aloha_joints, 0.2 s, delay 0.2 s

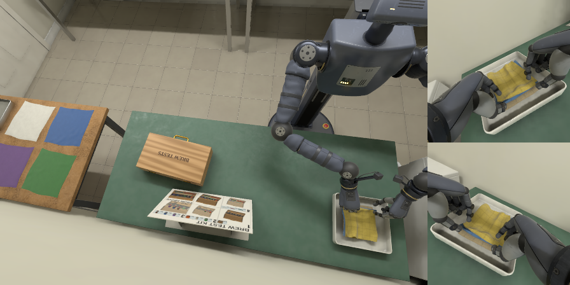R joints 59 12 -74 82 29 -60 74, 609 87 860, 3 33 -94, 100 7 5, 8, tips 15 30 124, 15 63 125, 6 44 74, -10 40 66, -22 39 60. L joints 66 52 -84 94 58 -36 52, 612 189 860, 2 -34 -94, -99 12 -6, 9, tips 15 -30 125, 15 -64 125, 6 -44 74, -10 -40 66, -22 -39 60. Torso joints 689. Base. Camera 782 -423 1960, -33 -15 -93, -16 98 -10
[1.158, 0.902, -1.474, 1.634, 1.011, -0.623, 0.907, 0.10, 0.015, -0.030, 0.125, 0.015, -0.064, 0.125, 0.006, -0.044, 0.074, -0.010, -0.040, 0.066, -0.022, -0.039, 0.060, 1.028, 0.203, -1.291, 1.424, 0.505, -1.047, 1.292, 0.09, 0.015, 0.030, 0.124, 0.015, 0.063, 0.125, 0.006, 0.044, 0.074, -0.010, 0.040, 0.066, -0.022, 0.039, 0.060, 0.689, 0.000, 0.000, 0.000]

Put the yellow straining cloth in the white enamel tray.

[1.248, 0.949, -1.508, 1.684, 1.071, -0.725, 0.824, 0.10, 0.015, -0.030, 0.125, 0.016, -0.063, 0.125, 0.006, -0.043, 0.073, -0.010, -0.041, 0.066, -0.021, -0.039, 0.059, 1.099, 0.247, -1.308, 1.504, 0.587, -1.168, 1.232, 0.10, 0.015, 0.030, 0.124, 0.015, 0.064, 0.125, 0.006, 0.044, 0.073, -0.010, 0.040, 0.066, -0.021, 0.039, 0.059, 0.691, 0.000, 0.000, 0.000]
